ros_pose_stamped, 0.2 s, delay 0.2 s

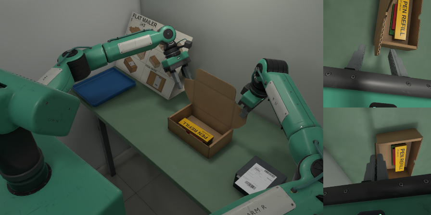R 718 -135 163, 2 26 -96, -100 9 0, 2. L 752 149 147, -9 -56 -82, -99 13 2, 48. Base. Camera -17 -411 826, 57 51 -65, 65 -76 -3
right_pose: {position: {x: 0.7180, y: -0.1350, z: 0.1628}, orientation: {x: -0.668, y: 0.733, z: 0.090, w: 0.098}}
right_gripper: {position: 0.0018}
left_pose: {position: {x: 0.7524, y: 0.1494, z: 0.1468}, orientation: {x: 0.631, y: -0.716, z: 0.189, w: 0.233}}
left_gripper: {position: 0.0482}
base: {forward: 0.0000, left: 0.0000, turn_left: 0.000}

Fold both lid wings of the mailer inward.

right_pose: {position: {x: 0.7170, y: -0.1351, z: 0.1628}, orientation: {x: -0.664, y: 0.735, z: 0.093, w: 0.100}}
right_gripper: {position: 0.0002}
left_pose: {position: {x: 0.7527, y: 0.1484, z: 0.1475}, orientation: {x: 0.632, y: -0.715, z: 0.187, w: 0.236}}
left_gripper: {position: 0.0082}
base: {forward: 0.0000, left: -0.0001, turn_left: 0.000}
